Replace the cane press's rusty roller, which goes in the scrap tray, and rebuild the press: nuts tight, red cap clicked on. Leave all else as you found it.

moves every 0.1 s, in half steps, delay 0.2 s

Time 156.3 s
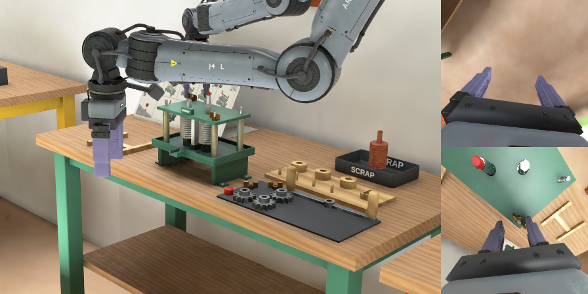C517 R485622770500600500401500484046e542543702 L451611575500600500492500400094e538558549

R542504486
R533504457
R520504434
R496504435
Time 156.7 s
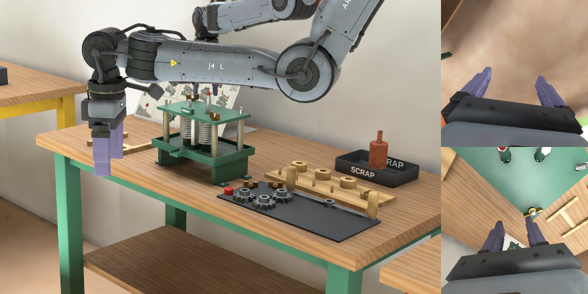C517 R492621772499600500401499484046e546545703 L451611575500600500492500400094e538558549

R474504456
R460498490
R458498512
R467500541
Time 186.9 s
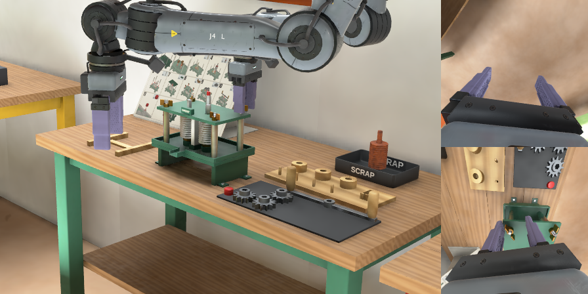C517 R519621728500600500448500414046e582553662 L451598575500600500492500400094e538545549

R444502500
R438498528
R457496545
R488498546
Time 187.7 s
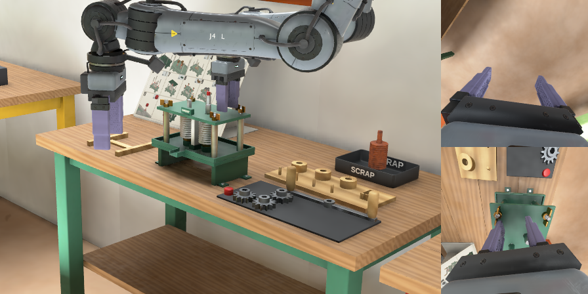C517 R508621730500600500448500414045e574553670 L451598575500600500492500400094e538545549

R545504457
R514502454
R482500464
R465502477
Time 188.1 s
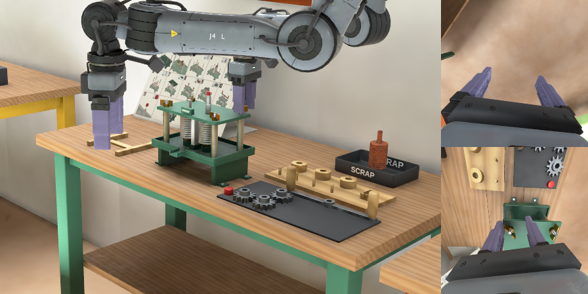C517 R519621727500600500448500414046e582553662 L452598575500600500492500400094e538545549

R445500502
R437498526
R454498542
R486498546
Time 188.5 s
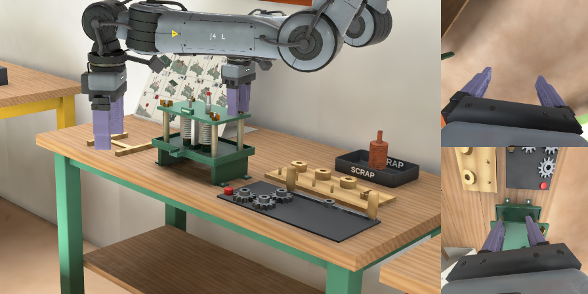C517 R513622722501600500448501415046e580553664 L452598575500600500492500400094e538545549

R518500536
R535500523
R553500499
R563502474
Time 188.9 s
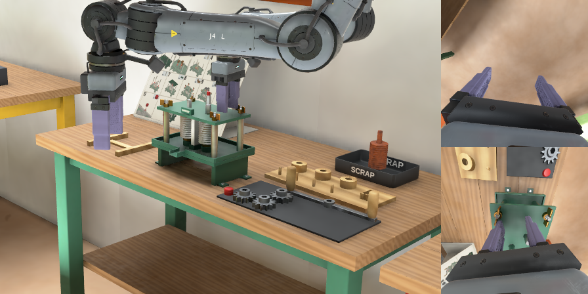C517 R508621730500600500448500414045e574553670 L451598575500600500492500400094e538545549

R547504456
R514502454
R482500464
R463500478
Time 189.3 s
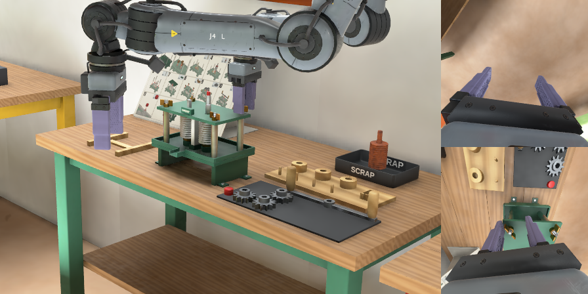C517 R519622727500600500448500414046e582553662 L452598575500600500492500400094e538545549

R445500502
R438500528
R456498543
R488498546
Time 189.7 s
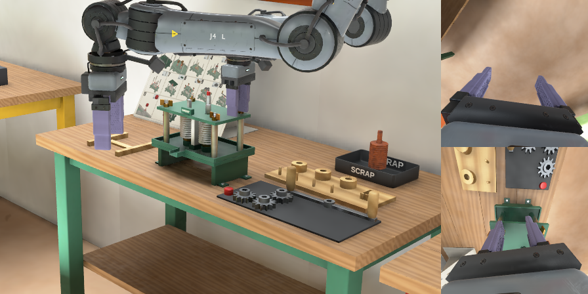C517 R513622722501600500448501415046e580553664 L452598575500600500492500400094e538545549

R520500535
R537500522
R553500499
R563500474
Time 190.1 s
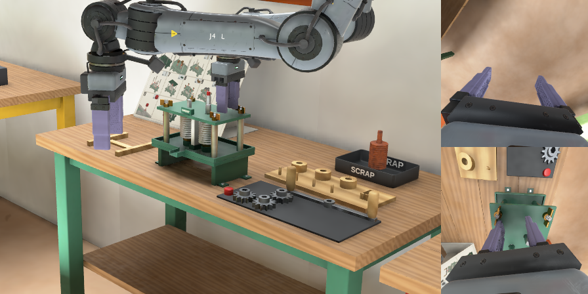C517 R508622731500600500448500414045e574553670 L451598575500600500492500400094e538545549

R547502456
R514504454
R482502464
R465502475
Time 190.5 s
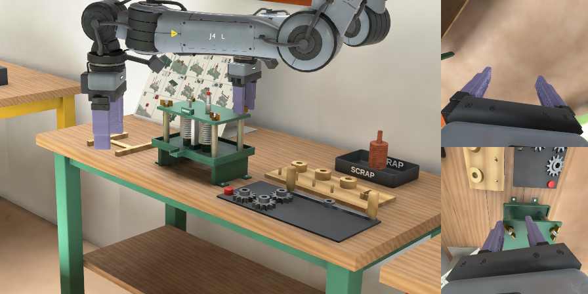C517 R519622727500600500448500414046e582553662 L452598575500600500492500400094e538545549

R447500501
R438498528
R455498543
R487498544
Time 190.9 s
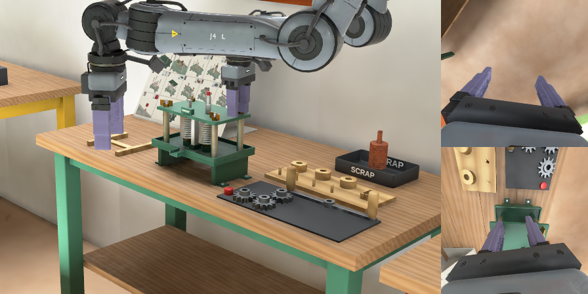C517 R513622722501600500448501415046e580553664 L452598575500600500492500400094e538545549

R520500535
R537500522
R551500499
R561502474
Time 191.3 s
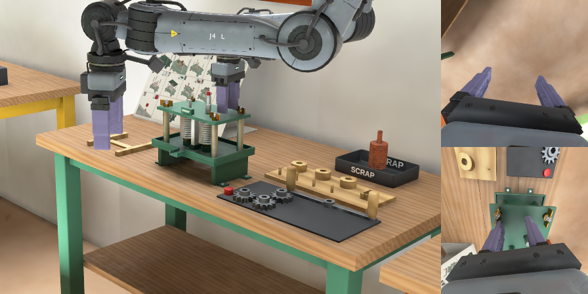C517 R508622730500600500448500414045e574553670 L451598575500600500492500400094e538545549

R548504464
R520502469
R500498483
R498500494
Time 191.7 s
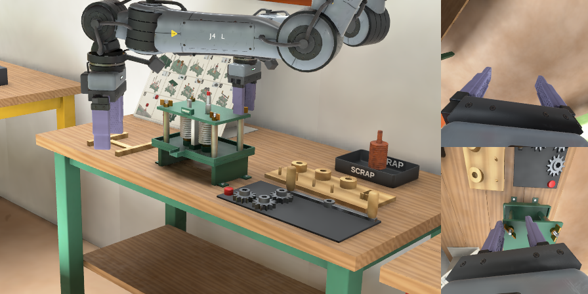C517 R519622727500600500448500414046e582553663 L452598575500600500492500400094e538545549

R493500516
R488502535498504501488
R487506537500522500500
R490514523500536500460
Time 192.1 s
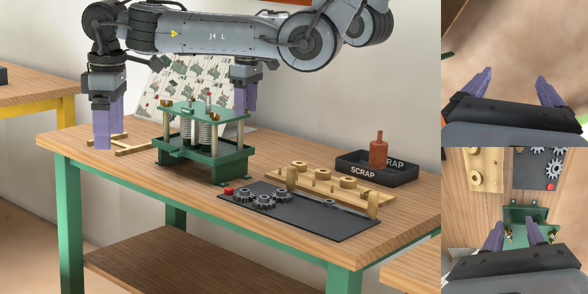C517 R519622726500600501448501414046e582553663 L451598576500600500492500400094e538545549

R495512510500526500460
R498504505500510500460
R501500502500502500464
hold
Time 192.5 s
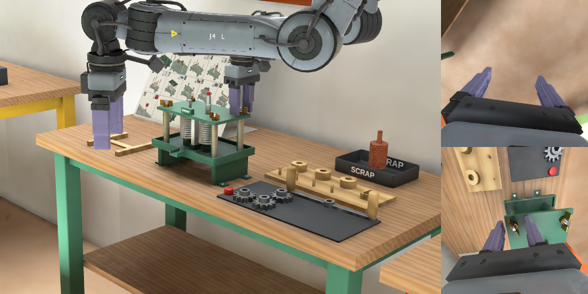C517 R517624732500600500434500424043e577553667 L451598575500600500492500400094e538545549

hold
hold
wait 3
R500500500500512500500
R500500500500528500500
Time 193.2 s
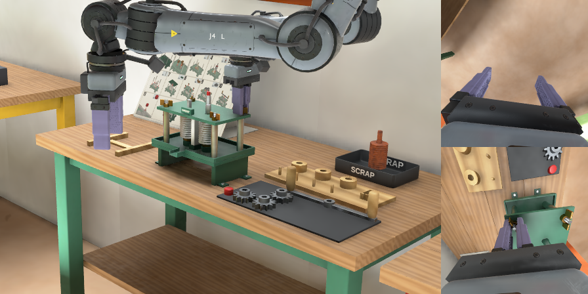C517 R517624733500600500433500426014e577553667 L451598575500600500492500400094e538545549

R499500498500544500500
R499500498500552500500
R499500498500542500500
R499500498500528500500
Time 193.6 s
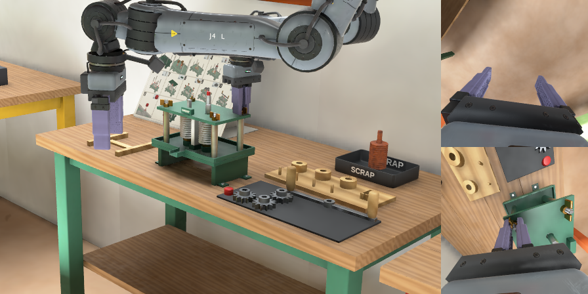C517 R517624733500600500417500444014e576553667 L451598576500600500492500400094e538545549

hold
R499500498500506500500
hold
hold
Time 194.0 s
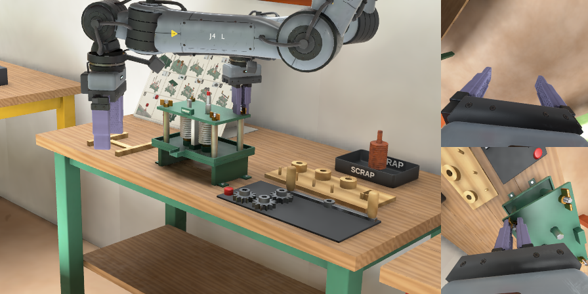C517 R517624733500600500409500458014e575553666 L451598576500600500492500400094e538545549

R499500498500504500518
hold
hold
hold
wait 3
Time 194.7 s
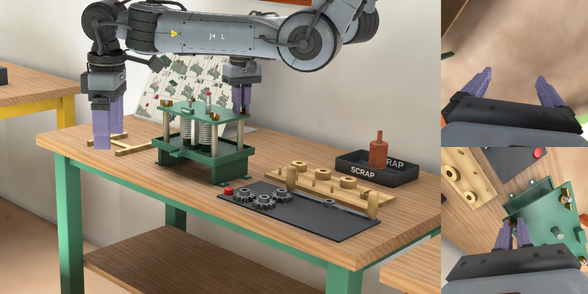C517 R517624733500600500409500459021e575553666 L451598576500600500492500400094e538545549

hold
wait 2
R500478500
R502460493500500500509
R502462461
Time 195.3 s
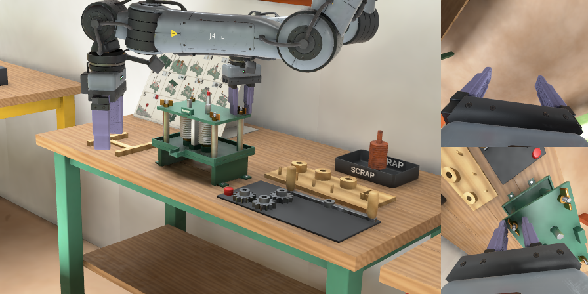C517 R516624733500600500409500460032e575553666 L451598575500600500492500400094e538545549

R504482421
R506522399
R504560395
R504582400498504501500
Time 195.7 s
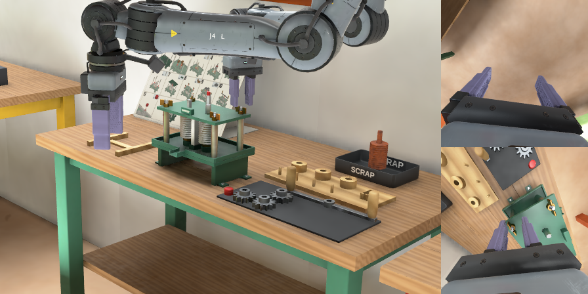C517 R517617727500600501409500460032e582553662 L451598576500600500492500400094e538545549

R504588404498508501500
R502590407500512500500
R503588409500514500500e499494464
R502586418500512500500e502498482
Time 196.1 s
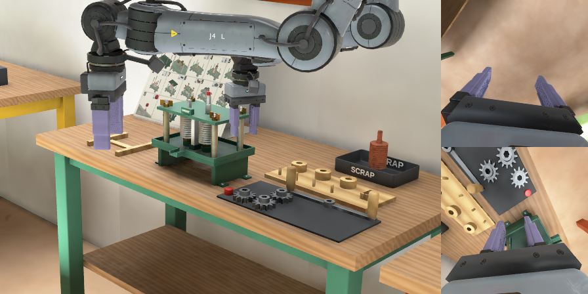C517 R518633702500600500407500462041e587553651 L451598575500600500492500400094e538545549

R504580434500510500500e499500496
R502562461501508502500e494502507
R498542484
R499520498
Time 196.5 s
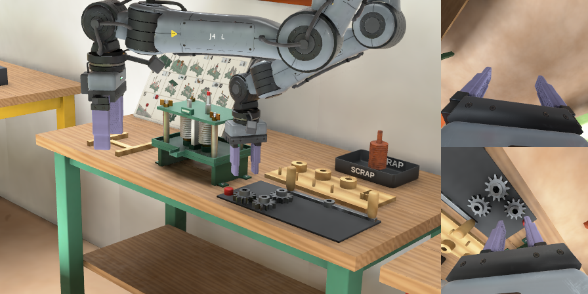C517 R519651685501600500404501471041e586552646 L451598575500600500492500400094e538545549

hold
R502500499
hold
R500502500
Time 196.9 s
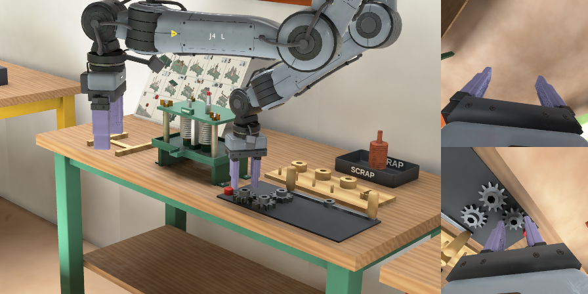C517 R519659682500600500404500473041e585552647 L451598575500600500492500400094e538545549

R501508502
R503516501
R501518502
R500518500500500500473
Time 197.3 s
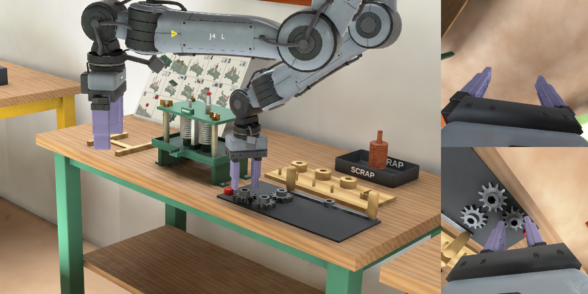C517 R519659682500600500404500473041e584552648 L451598575500600500492500400094e538545549

hold
R500504500
hold
R500500500
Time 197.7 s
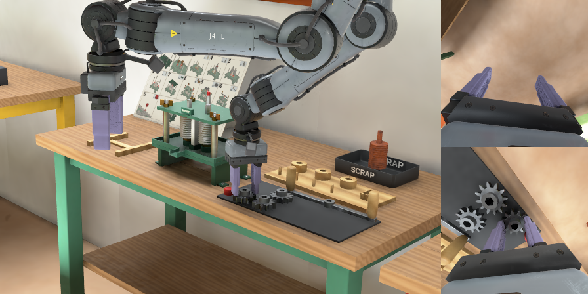C517 R519663682500600500404500473041e582553649 L451598575500600500492500400094e538545549

hold
hold
hold
R500482500
R498460505
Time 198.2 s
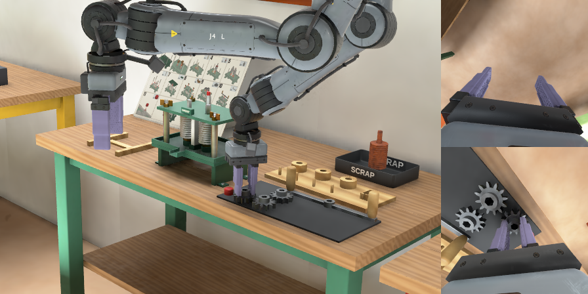C517 R519663682500600500404500473025e582553649 L451598575500600500492500400094e538545549

R491432521
R483408539
R480398553
R478396558
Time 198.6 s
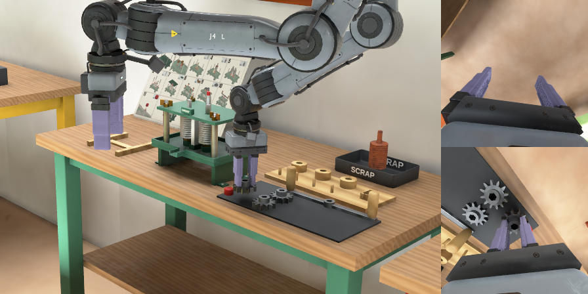C517 R518655684500600500404500473025e586552647 L451598575500600500492500400094e538545549

R476394559
R474394560
R473398564
R470406572
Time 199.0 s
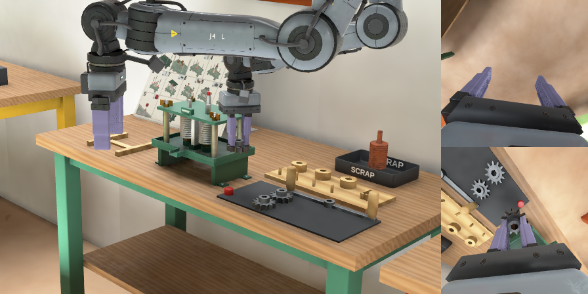C517 R514631696500600500404500473025e589553652 L451598575500600500492500400094e538545549

R464432589
R457456605
R455466612
R457468611
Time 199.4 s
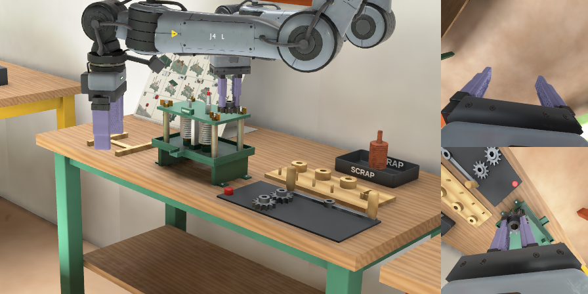C517 R507612712500600500404500473025e582554663 L451598575500600500492500400094e538545549

R461472603
R464480589
R476498559
R489516526
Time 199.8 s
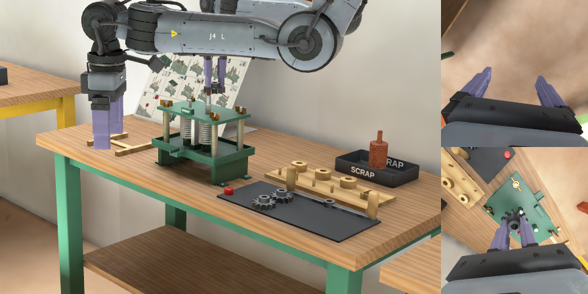C517 R498606736500600500404500473025e565550677 L451598575500600500492500400094e538545549

R498516505
hold
hold
hold
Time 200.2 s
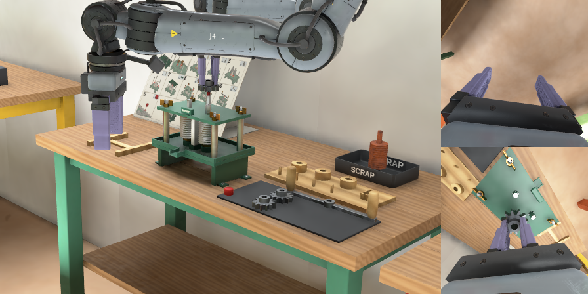C517 R494607744500600500404500473025e559548682 L451598575500600500492500400094e538545549

R502502499500498500500
R501506502
R501516502500498500500
R500524500
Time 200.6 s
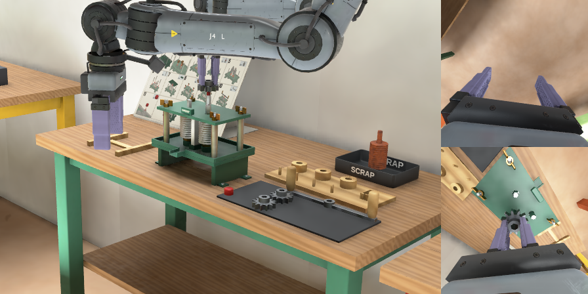C517 R494607744500600500404500472025e560548682 L451598575500600500492500400094e538545549

R499524498
R500518500
hold
hold
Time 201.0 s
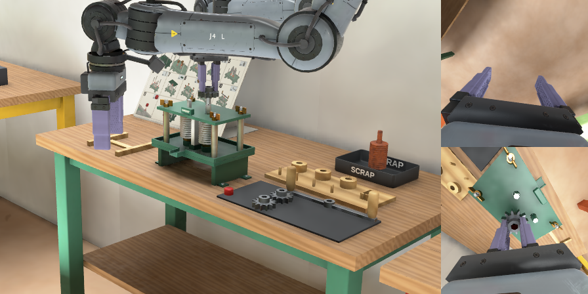C517 R494612744500600500404500472025e559547682 L451598575500600500492500400094e538545549

hold
R500518500
R500536500
R497534499
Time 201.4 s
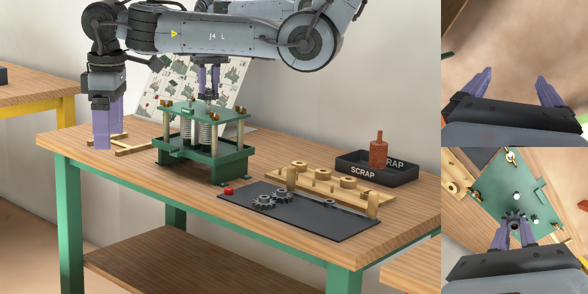C517 R494613744500600500404500472025e559547682 L451598575500600500492500400094e538545549

R498524501
R500512500
hold
hold
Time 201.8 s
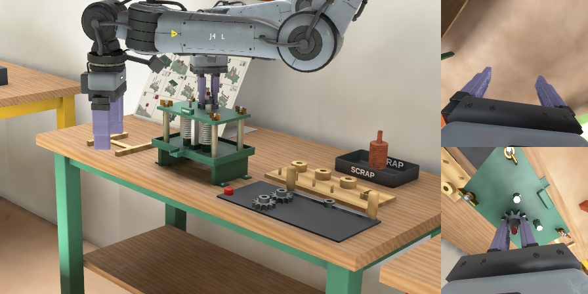C517 R494620744500600500404500472025e557547682 L451598575500600500492500400094e538545549

R500502500500500500516
hold
hold
hold
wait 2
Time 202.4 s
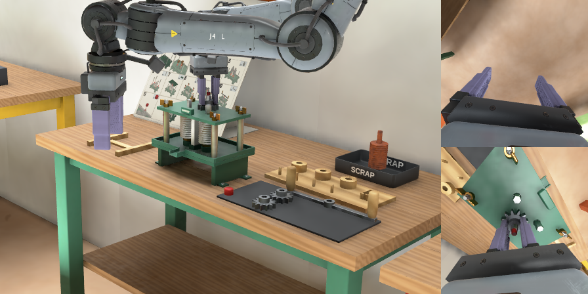C517 R494621744500600500404500471033e557547682 L451598575500600500492500400094e538545549

R500500500
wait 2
R500480500
R504462494
R526466468500492500500
R550482436499484498500
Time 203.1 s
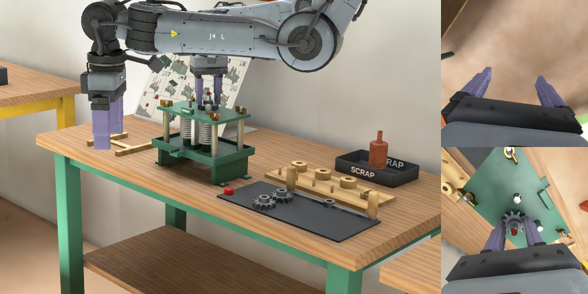C517 R494619744500600500404500472041e557547682 L451598575500600500492500400094e538545549

R567504412499480498500
R573522405498480501500
R574540405498480501500
R573550407500480500500
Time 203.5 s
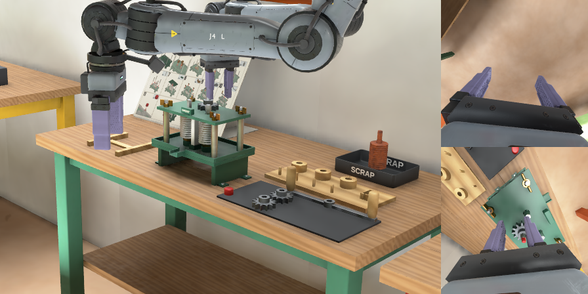C517 R504615732500600501407500462041e571552672 L451598575500600500492500400094e538545549

R568558409500486500500
R567564412499494498500
R567564414
R568564416500500500500e567482451
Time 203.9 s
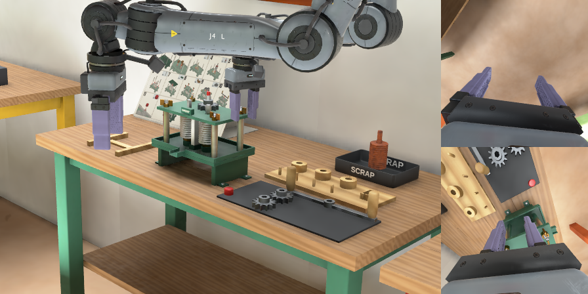C517 R520625711500600500413500450041e588553655 L451598575500600500492500400094e538545549

R565564414e573480472
R562566418e572480491
R549576438e539490502
R530582461e504500505
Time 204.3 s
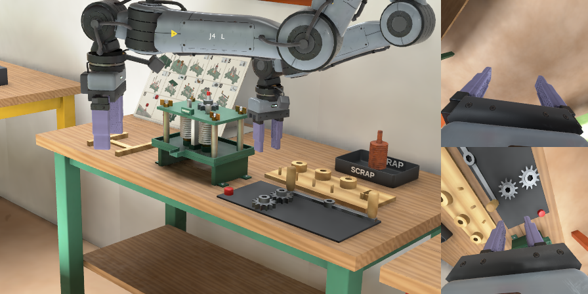C517 R535640692500600500414501449041e604550645 L451598575500600500492500400094e538545549

R512564480
R504542494
R501520502
hold
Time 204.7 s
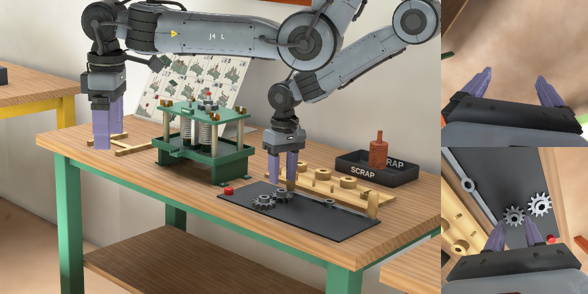C517 R542655682500600500414500450041e607549647 L451598575500600500492500400094e538545549

hold
hold
hold
R500504500500498500500
R500518500
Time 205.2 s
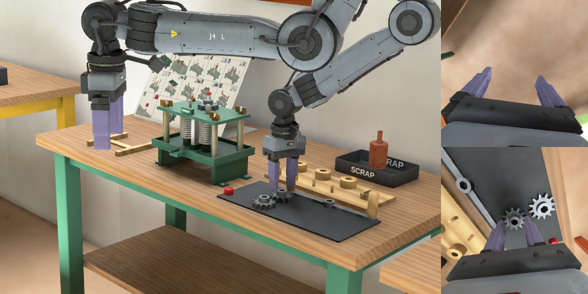C517 R542658682500600500414500449041e606549647 L451598575500600500492500400094e538545549

R501530502500500500473
R500522500
hold
hold
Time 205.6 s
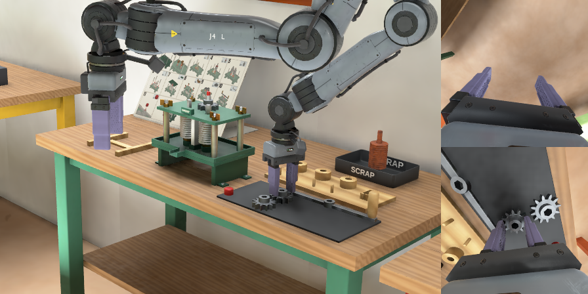C517 R542663683500600500414500449041e604550648 L451598575500600500492500400094e538545549

hold
R500500500
hold
hold
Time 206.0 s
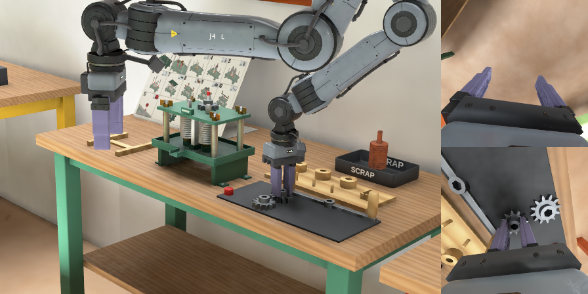C517 R542663682500600500414500449025e603550649 L451598575500600500492500400094e538545549

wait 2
R497476503
R491450510
R471430531
R449414552
R437406563
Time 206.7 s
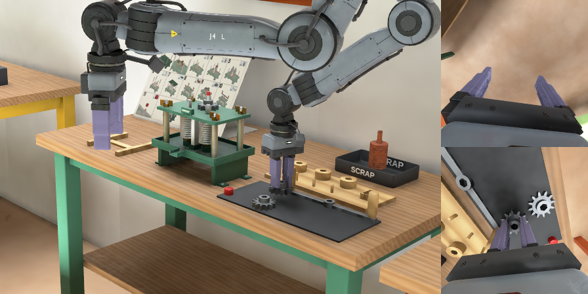C517 R542658683500600500414500449025e605549648 L451598575500600500492500400094e538545549

R435408566500502500500
R435410566
R434410567
R434410568
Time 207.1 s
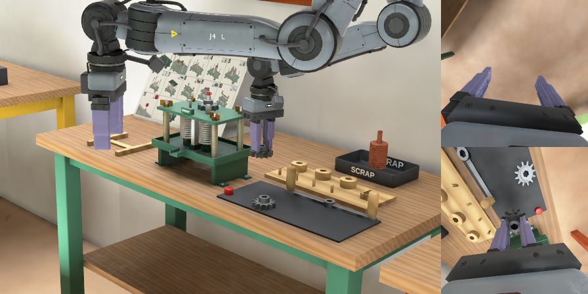C517 R528636698500600500414500450025e601551650 L451598575500600500492500400094e538545549

R434414568
R428428575
R422446582
R420464582
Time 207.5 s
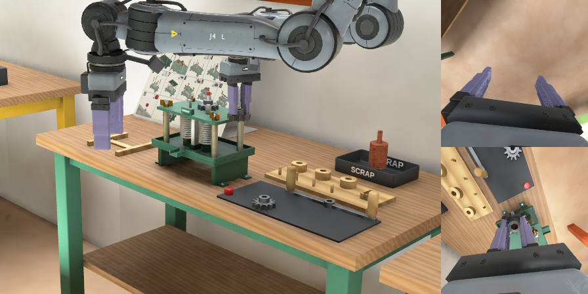C517 R513617713500600500414500450025e587553658 L451598575500600500492500400094e538545549

R428480573
R452502549
R479518523
R496518506
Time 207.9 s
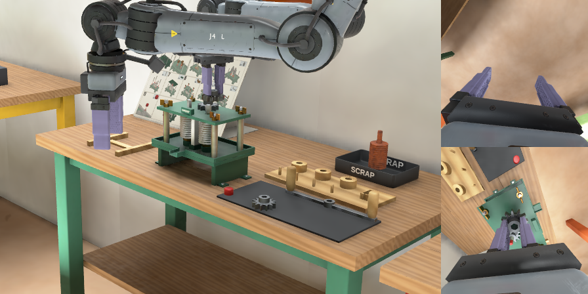C517 R496610729500600500414500450025e569552672 L451598576500600500492500400094e538545549

hold
hold
hold
R499502498
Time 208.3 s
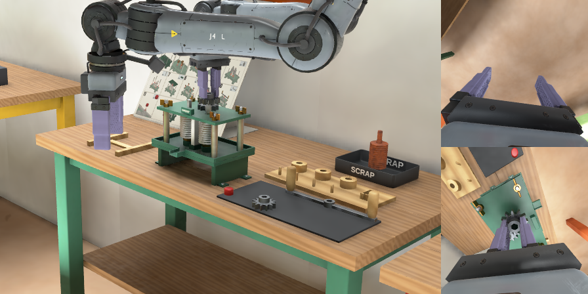C517 R495613731500600500414500450025e566551675 L451598575500600500492500400094e538545549

R497506499
R497520499
R498530501
R500530500
